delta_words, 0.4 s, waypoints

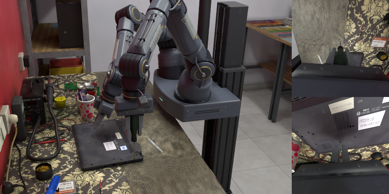R -197 677 1231, -43 90 -7, 16 0 -99, 8. L -34 553 964, 0 100 0, -97 0 -24, 26. Base. Camera 747, 0 41 91, 100 -1 0

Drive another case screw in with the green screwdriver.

R right 8 away 2 tipaway 4 tipright 25 open 1 L right 1 up 1 tipaway 0 close 26 B500500500
